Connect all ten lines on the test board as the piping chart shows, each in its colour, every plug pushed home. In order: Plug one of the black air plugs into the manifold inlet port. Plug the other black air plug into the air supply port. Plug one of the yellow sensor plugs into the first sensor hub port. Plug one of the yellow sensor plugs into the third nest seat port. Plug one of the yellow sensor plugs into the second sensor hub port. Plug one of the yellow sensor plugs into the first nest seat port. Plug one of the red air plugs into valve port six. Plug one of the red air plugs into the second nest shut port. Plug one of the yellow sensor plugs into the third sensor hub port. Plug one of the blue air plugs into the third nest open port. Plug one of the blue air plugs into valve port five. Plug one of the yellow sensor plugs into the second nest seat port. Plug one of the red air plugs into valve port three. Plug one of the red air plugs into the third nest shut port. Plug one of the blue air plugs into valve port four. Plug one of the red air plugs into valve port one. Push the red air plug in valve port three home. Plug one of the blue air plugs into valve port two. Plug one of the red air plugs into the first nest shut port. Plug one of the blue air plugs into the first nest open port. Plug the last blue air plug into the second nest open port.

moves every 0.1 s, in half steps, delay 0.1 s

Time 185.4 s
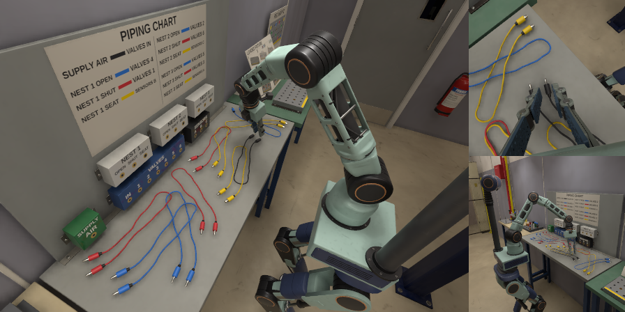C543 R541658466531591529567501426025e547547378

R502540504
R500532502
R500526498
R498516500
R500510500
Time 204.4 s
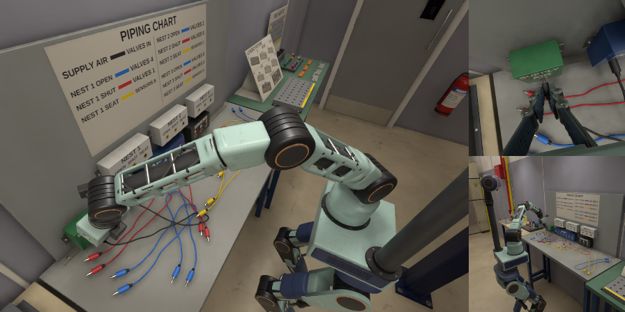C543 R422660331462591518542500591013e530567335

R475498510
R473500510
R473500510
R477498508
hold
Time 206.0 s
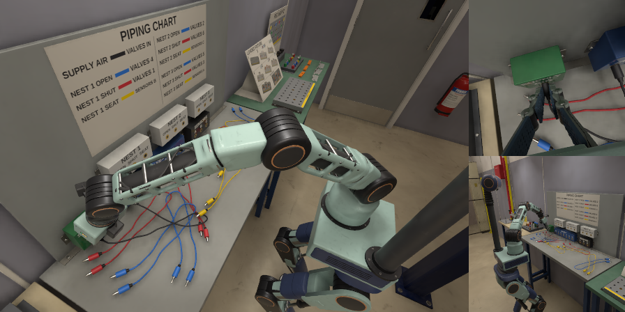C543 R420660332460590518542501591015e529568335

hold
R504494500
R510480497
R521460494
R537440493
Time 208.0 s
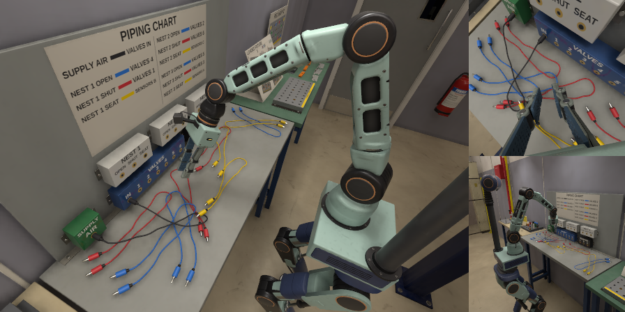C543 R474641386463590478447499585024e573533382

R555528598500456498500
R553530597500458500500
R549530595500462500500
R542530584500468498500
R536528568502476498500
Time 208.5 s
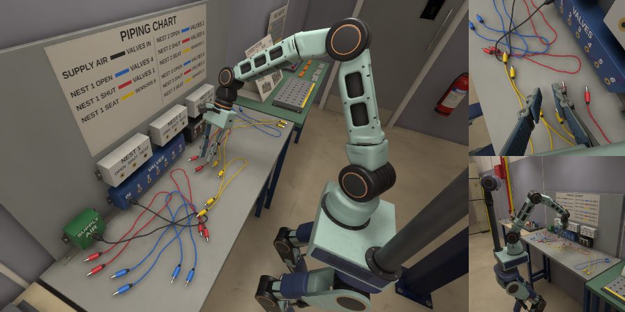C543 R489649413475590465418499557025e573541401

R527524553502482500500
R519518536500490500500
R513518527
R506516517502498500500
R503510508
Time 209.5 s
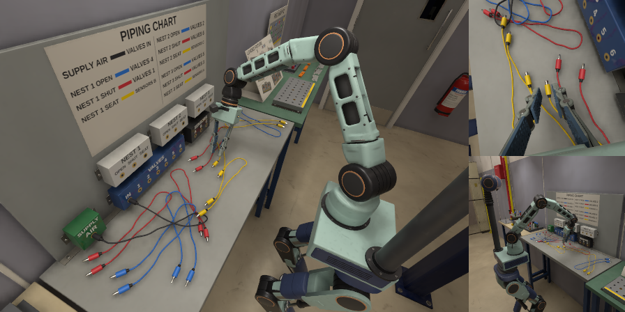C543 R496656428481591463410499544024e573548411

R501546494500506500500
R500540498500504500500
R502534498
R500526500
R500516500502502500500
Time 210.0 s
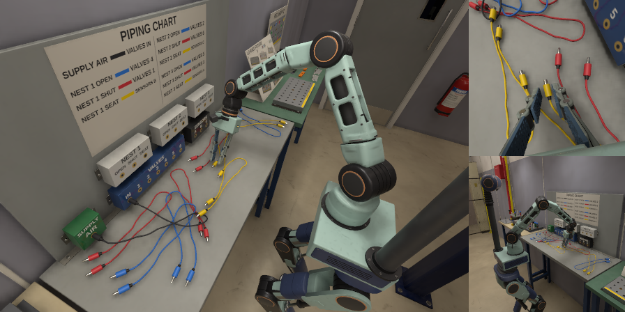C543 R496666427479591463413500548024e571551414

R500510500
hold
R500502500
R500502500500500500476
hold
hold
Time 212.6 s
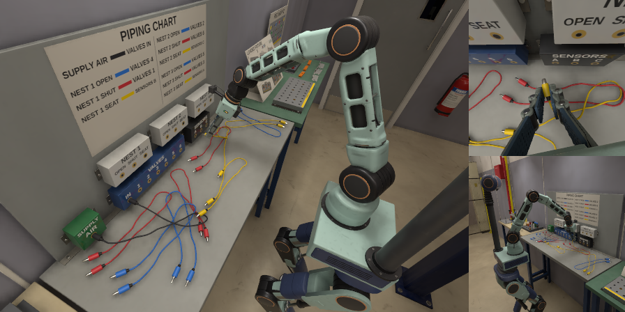C543 R487650448458590508519500598013e573538395

R480530518502534500500
R485528513502522500500
R487526509500512500500
R489522507500506500500
R492516503
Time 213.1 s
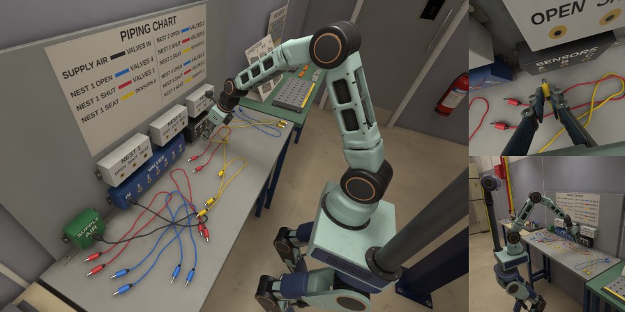C543 R482658452461590518542500591013e563541393

R496510502
hold
hold
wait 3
R494500501
R489498505
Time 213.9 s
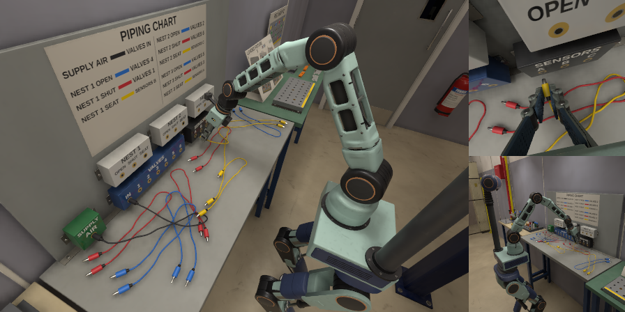C543 R482660452461590519542500591013e561543394

R487500507
R489500505
R489500505
R487498505
R485500507
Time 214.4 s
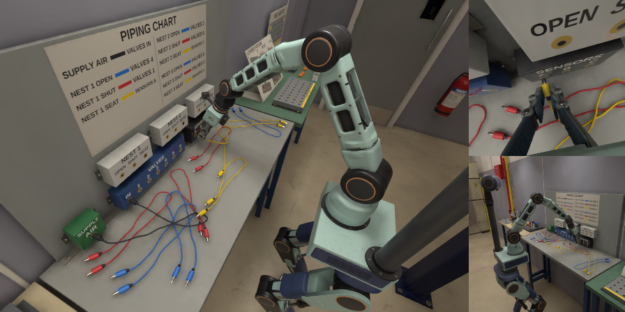C543 R479660454461590519542500591013e559544395

R483500508
R477500510
R475500510
R475500510
R481498508
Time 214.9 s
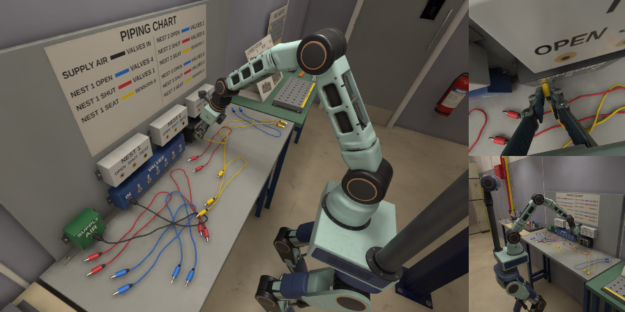C543 R476660455462591518542500591013e557547395

R481498508
R483498506
R490498503
R500498500
R504498496
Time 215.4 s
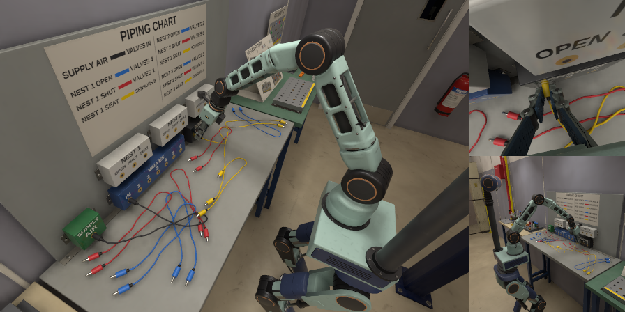C543 R476660455462591518542500591013e556547395

R509496495
hold
hold
R509498495498500498511
hold
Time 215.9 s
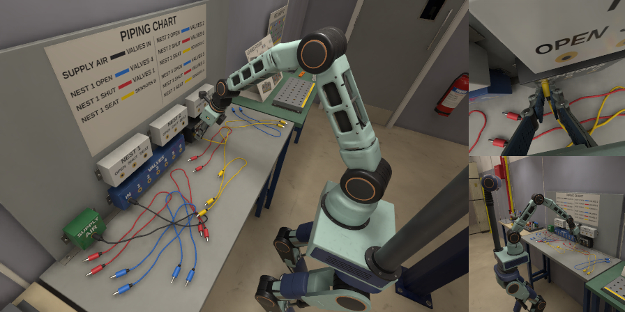C543 R476660455460590519542499591013e558546395

R506498497
hold
R502498500
R508486497
R514472495
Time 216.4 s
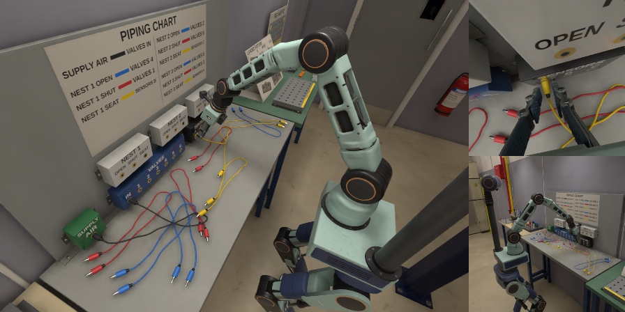C543 R477660455461590518542500591024e558545395

R521454490500498500500
R528442483500492500500
R535444471500476500500
R536452463500460500500e553472489
R539466451498446500500
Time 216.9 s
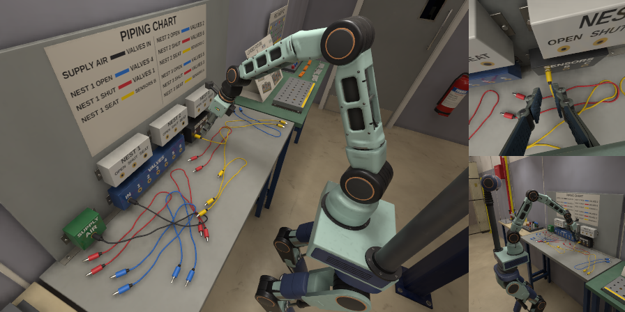C543 R484647450459590515534499594024e568538390

R540480437498432498500
R538494435498426498500
R534506435498426500500
R532518435498424500500
R530524435498424500500
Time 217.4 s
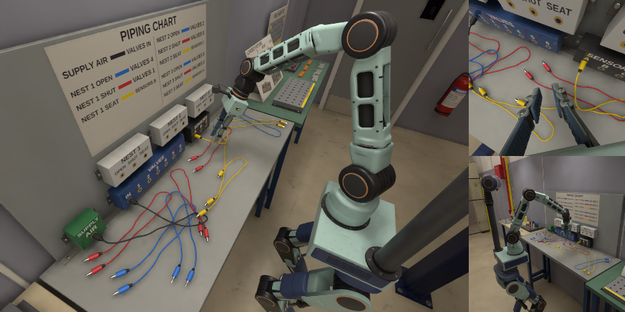C543 R495643433460591487467499594024e579534391

R528530438498430500500
R523532444500438498500
R518532454500448498500
R513528465498462500500
R510524475498474500500
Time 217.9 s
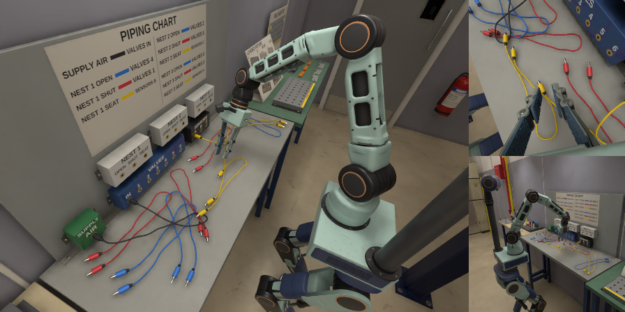C543 R501650418473591468422499563024e578537397

R507520485500484500500
R505518488500492500500
R503516494
hold
hold
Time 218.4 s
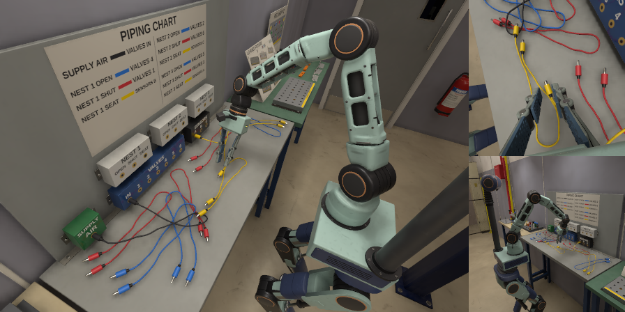C543 R503656414478591464414499551024e576539400

hold
R498520498500490500500
R496538496500482500500
R496542498500484500500
R498538500502490500500
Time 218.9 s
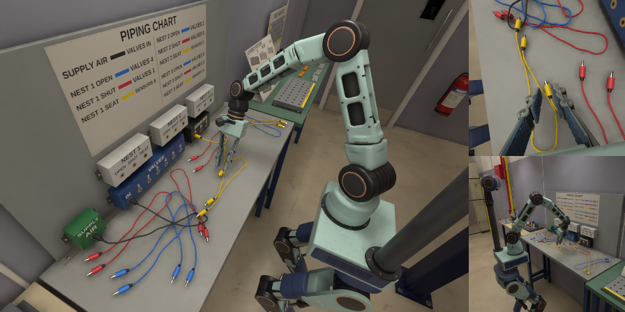C543 R503661413481591462411500545024e574542403

R500532500
R500524500
R502516500500500500500
R500510500
hold
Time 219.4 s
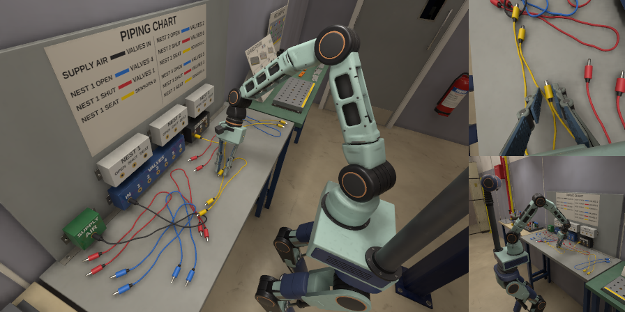C543 R502669413482591462409499541024e571546407

hold
R500500500500500500475
hold
hold
hold
hold
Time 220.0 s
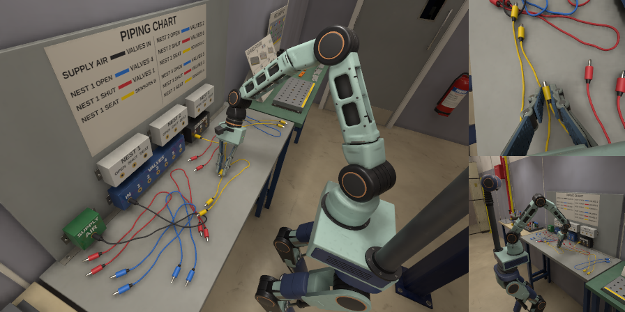C543 R502669413482591462409499541015e571546408

hold
hold
hold
R502484502
R504466504
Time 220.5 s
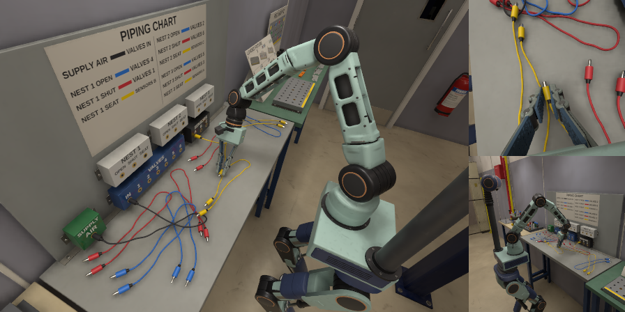C543 R502669413483591462409499541014e571546408

R503444510
R507426515500502500500
R514422525500512500500
R519428538498524500500
R525434555498540500500
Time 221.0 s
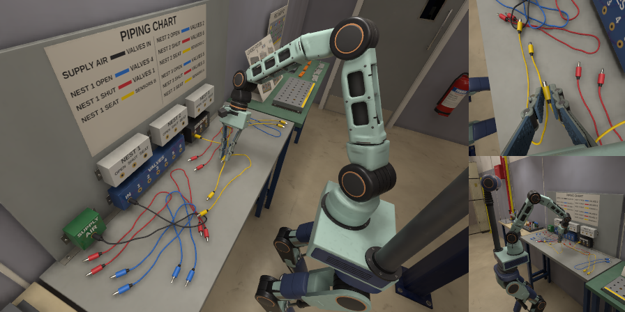C543 R504653417481591464410499544014e577540401

R528436569500552498500
R529440577500560498500
R525446581500564500500
R520450586500568500500
R516456588500568500500
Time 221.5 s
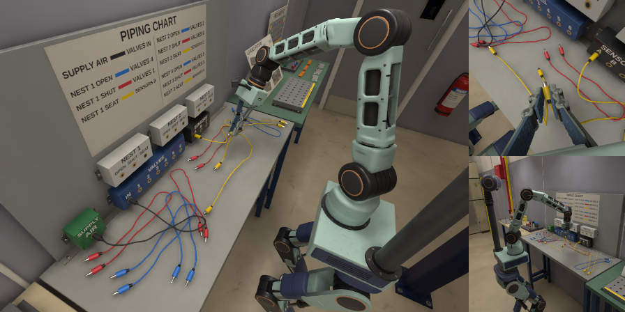C543 R512636436465591477443499582014e587533392

R507462593500570500500
R499468596502570500500
R485478597502566498500
R473488594502562498500
R460498585502554500500
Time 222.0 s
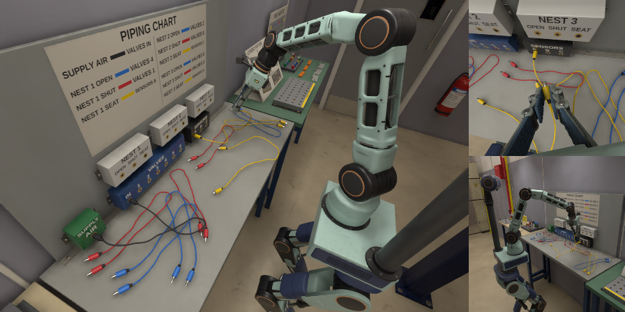C543 R512626464459591504510500599013e587532391

R453506570502542500500
R451514552502532500500
R454516538502522500500
R461516528502512500500
R464514521
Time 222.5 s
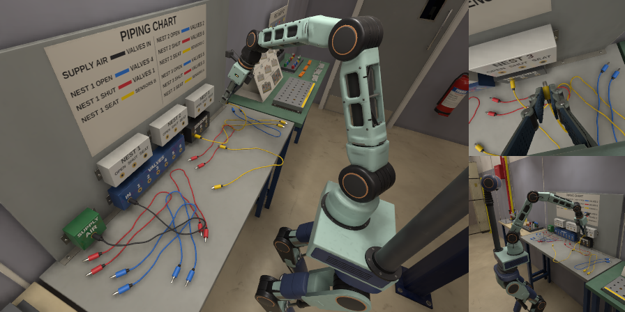C543 R500628480463591517542500591013e576539398

R471512513
R481508508
R491504505
hold
hold
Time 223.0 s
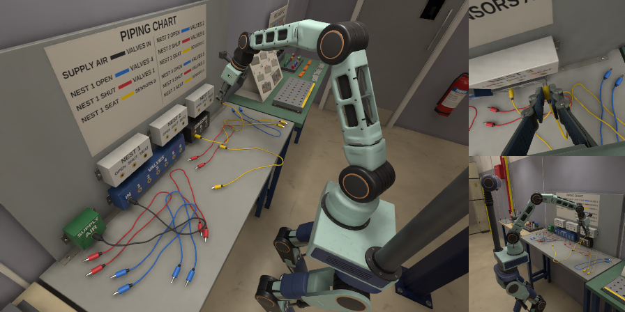C543 R495630483463591518542499591013e571543402

hold
R494500503
R489500507500502502500
R489500507
R489500505
R490500503
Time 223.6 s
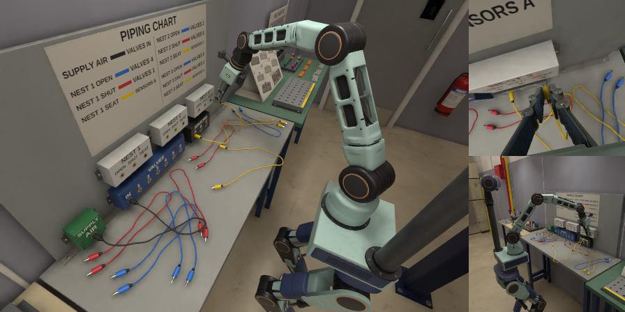C543 R493630484462591518543500590013e570544403

R489500505
R485498507
R481500508
R477500510
R477498510
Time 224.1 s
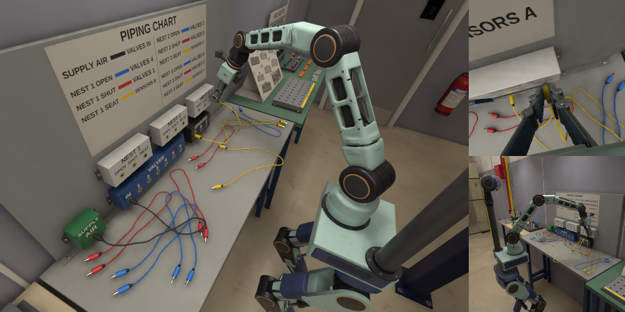C543 R490631485463591518543500590013e568546405

R475498510
R475498512
R475498510
R477498510503500506500
R483498506
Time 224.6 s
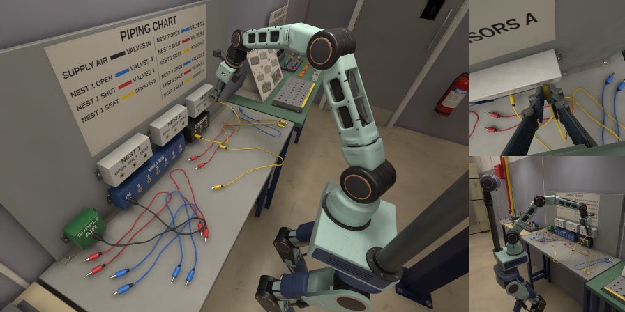C543 R490631486465592517543500590013e566548406

R494498501
R498498500
R500496498
R502496498
hold
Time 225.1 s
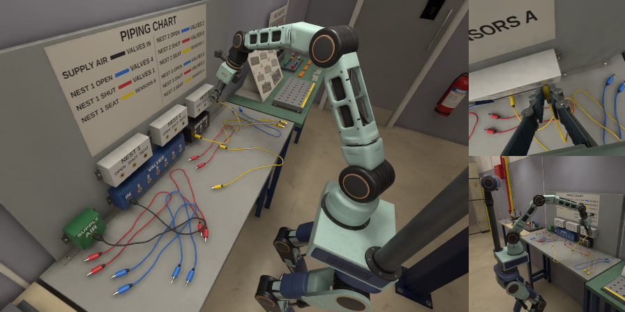C543 R490631486463591518543500590013e568546405

hold
R500496498500500500511
hold
R502498498
hold
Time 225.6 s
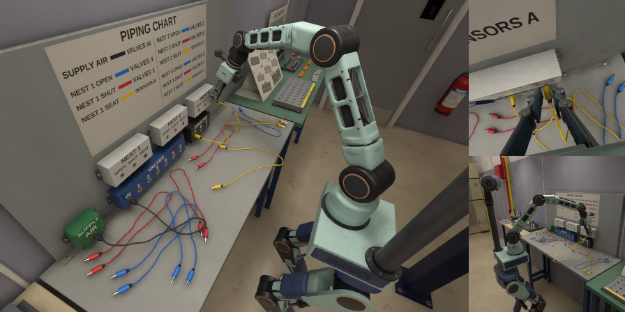C543 R490630485462591518543500590025e568546405

R502502500
R506504499500498502500
R506504499
R504502498
hold
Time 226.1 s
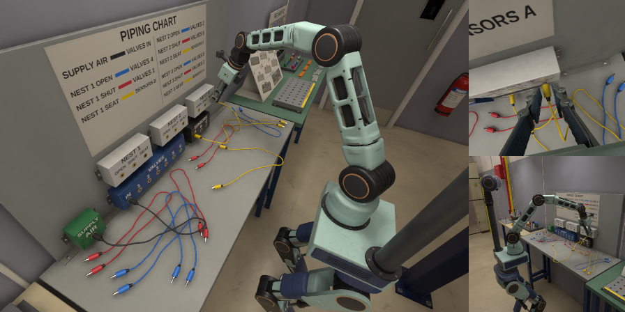C543 R491631485461590518542500591025e569545405

hold
R500500502502500500475
hold
R500500500500500500500
hold
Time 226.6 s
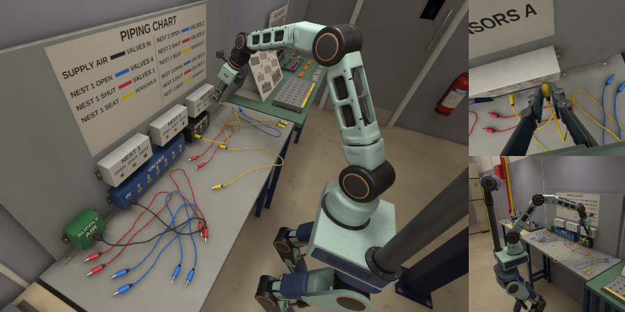C543 R491631485461590518542500591015e569545405

hold
hold
hold
R496500502
R492498503
R483498508
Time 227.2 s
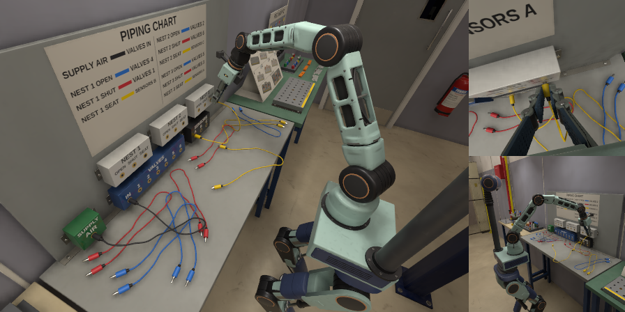C543 R491631485461590518542500591013e569545405

R473498512
R471500513
R473498513
R479498510
R481496508
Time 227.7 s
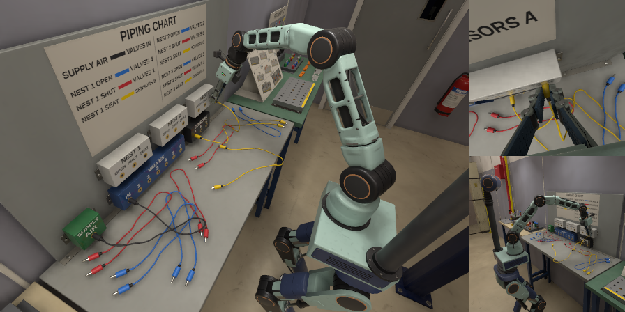C543 R490631486464592517542500591013e567547407

R492496503
R502496498
R508496497
R511496495
R511496495
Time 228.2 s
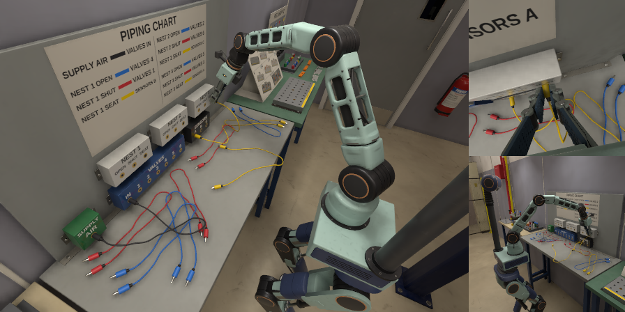C543 R490631486461590518542500591013e569545405

R511496495
hold
R511496495
R511496495498500500511
hold
hold
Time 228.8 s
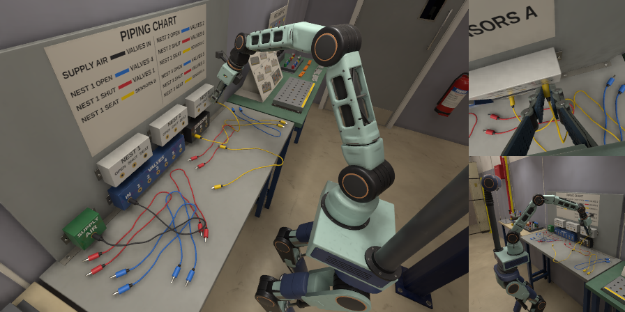C543 R490631485461590519542500591014e569545405

hold
R500498500
R506486499
R515474493
R532462483
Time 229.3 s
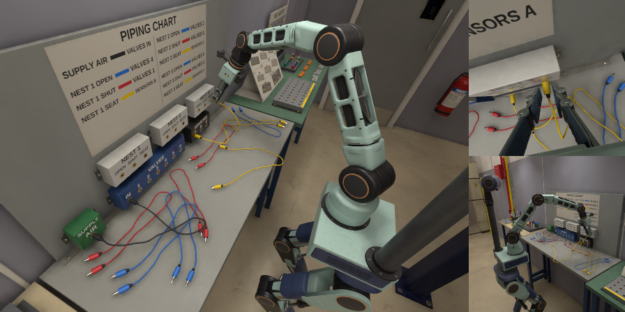C543 R492629485461590518542500591024e570544404

R547456466500498500500
R556468437500496500500
R550492412500492498500
R533528405500490498500
R517560407498490500500
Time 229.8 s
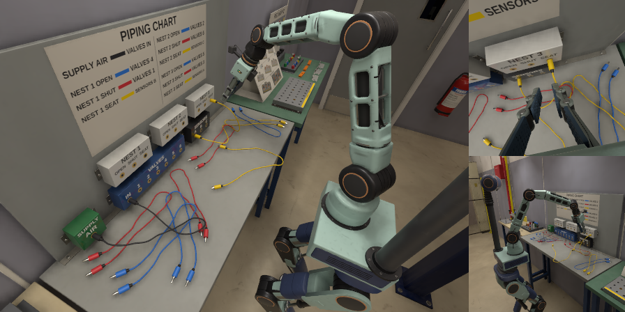C543 R502621474460590518540500591024e581534391

R503584424498490498500
R497596443498490498500
R498598462498492500500
R498584480
R499564490500498500500
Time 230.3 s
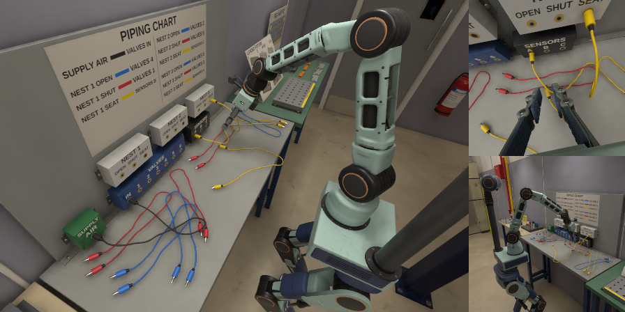C543 R505644453459590514531500595024e582532388

R499546494
R500530498
R500518500
R500508500
hold
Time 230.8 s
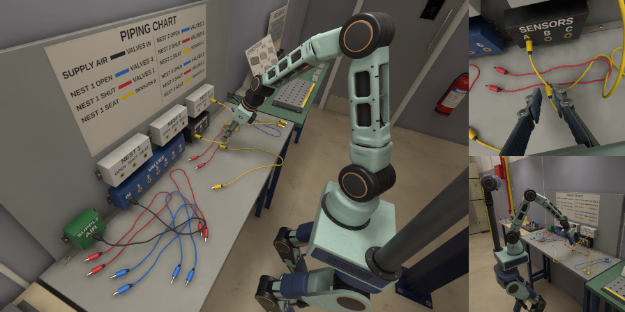C543 R505656451459590513530500595024e579535394

hold
R500520500
R500538500498498498500
R500544500
R500538498
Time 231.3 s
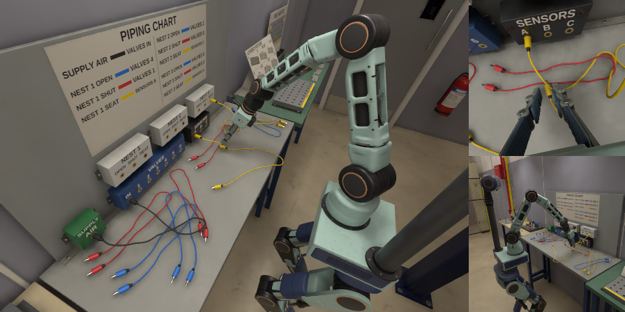C543 R505661451459591512530500595024e578537397

R500532498
R500526500
R500516500
R502510498
hold
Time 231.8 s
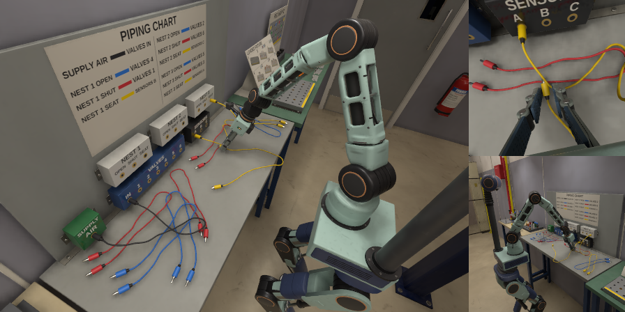C543 R504669451459591512530500596025e576540402

R500502500
hold
R500502500500500500476
hold
hold
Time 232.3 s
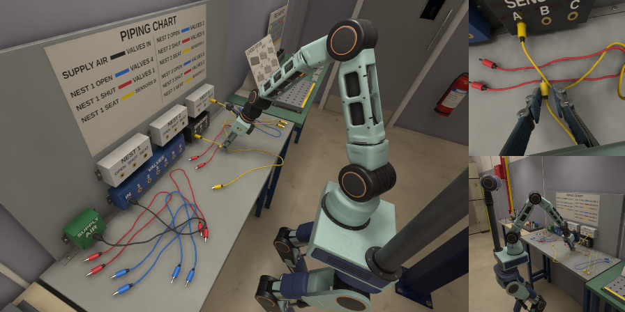C543 R505669451459590513530500596023e576541403

R498500500
hold
hold
hold
hold
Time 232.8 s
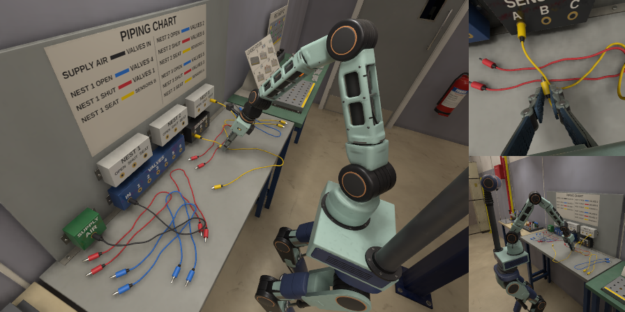C543 R505669451459591512530500596014e576541403

hold
hold
R506488499
R513472495
R512446497
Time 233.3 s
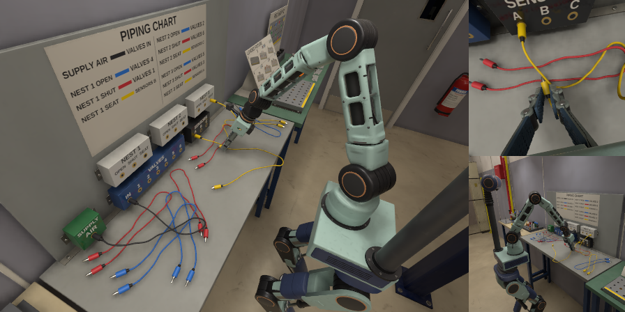C543 R505669451459591512530500596014e577540402

R500428504500502498500
R465432527498508496500
R431450548498514496500
R421488553498516496500
R430518544500514496500
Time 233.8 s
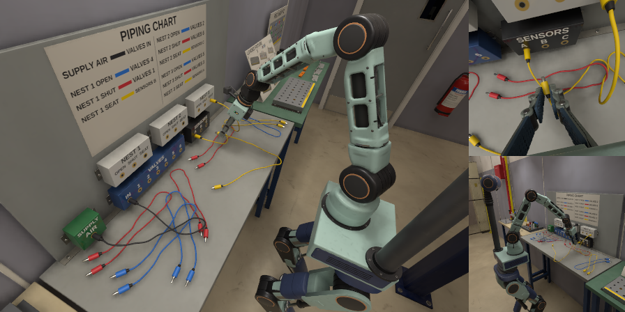C543 R499652456462591514535500594014e574537394

R451532530502510498500
R472532517
R487526509502502502500
R491520505
R496510502
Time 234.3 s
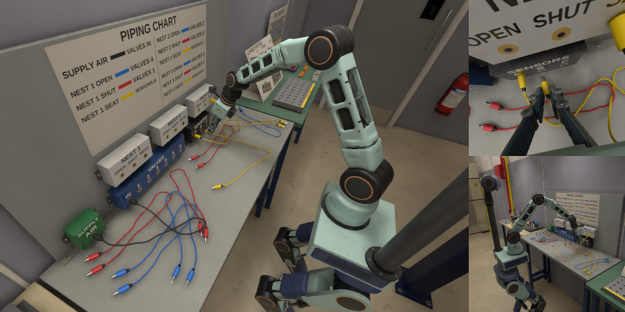C543 R487659463465592517542500591014e562545400

hold
hold
hold
R494500503
R489500505
